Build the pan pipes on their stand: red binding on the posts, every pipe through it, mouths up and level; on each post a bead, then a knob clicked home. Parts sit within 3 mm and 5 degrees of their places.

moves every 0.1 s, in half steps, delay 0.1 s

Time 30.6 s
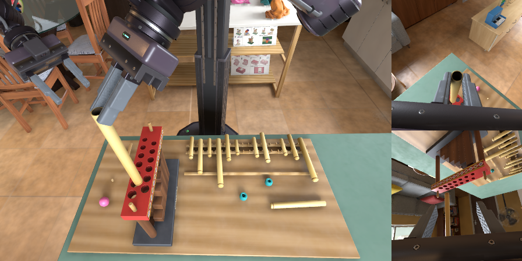C549 R422576350561564454559500580064e371509457 L457553304441565452438501578018e558540370

L491516489
L504518498
L507512501
hold
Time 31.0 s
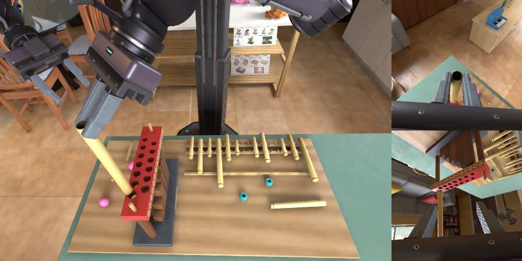C549 R422576350561564454559500580064e371509457 L456556303441564452437500578018e557541370

hold
hold
hold
hold
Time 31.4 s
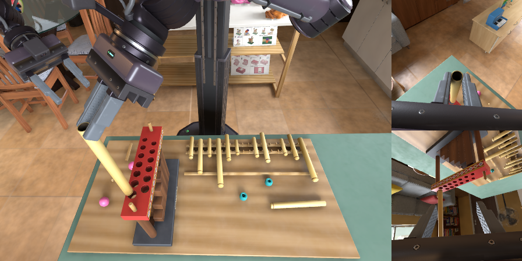C549 R422576350561564454559500580064e371510457 L455556303441565452437500578018e557541370

L505496502
L507496501
hold
hold
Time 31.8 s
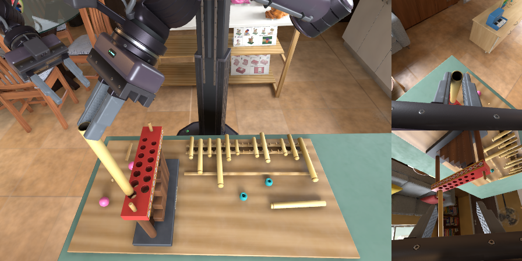C549 R422576350561564454559500580064e371510457 L456556302441564452437500578018e558541370

hold
L503504503
L504510505499500498500
L504516505
L503524503
